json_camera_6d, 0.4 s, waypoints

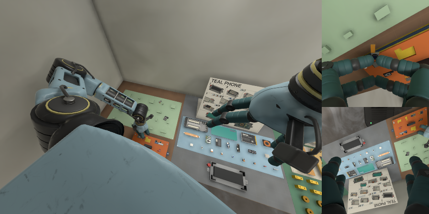R 181 59 236, 0 55 84, -80 -50 33, 112, tips 19 -66 131, 19 66 131, -19 66 131, -19 -66 131. L -129 164 691, -13 63 77, 68 62 -39, 2, tips 19 8 109, 19 -10 109, -19 -6 107, -19 6 107. Base. Camera 719, 0 -54 -84
{"right": {"position": [0.181, 0.059, 0.236], "rotation": [-0.598, 0.672, -0.437, -0.802, -0.501, 0.326], "gripper": 0.112, "thumb": [0.019, -0.066, 0.131], "index": [0.019, 0.066, 0.131], "middle": [-0.019, 0.066, 0.131], "ring": [-0.019, -0.066, 0.131]}, "left": {"position": [-0.129, 0.164, 0.691], "rotation": [0.725, -0.465, 0.508, 0.676, 0.623, -0.394], "gripper": 0.002, "thumb": [0.019, 0.008, 0.109], "index": [0.019, -0.010, 0.109], "middle": [-0.019, -0.006, 0.107], "ring": [-0.019, 0.006, 0.107]}, "base": [0.000, 0.000, 0.000]}

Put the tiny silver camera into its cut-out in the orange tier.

{"right": {"position": [0.181, 0.059, 0.236], "rotation": [-0.598, 0.673, -0.436, -0.802, -0.502, 0.325], "gripper": 0.112, "thumb": [0.019, -0.066, 0.131], "index": [0.019, 0.066, 0.131], "middle": [-0.019, 0.066, 0.131], "ring": [-0.019, -0.066, 0.131]}, "left": {"position": [-0.088, 0.271, 0.616], "rotation": [0.371, -0.667, 0.647, 0.926, 0.316, -0.205], "gripper": 0.000, "thumb": [0.019, 0.004, 0.105], "index": [0.019, -0.002, 0.104], "middle": [-0.019, -0.002, 0.104], "ring": [-0.019, 0.002, 0.104]}, "base": [0.000, 0.000, 0.000]}
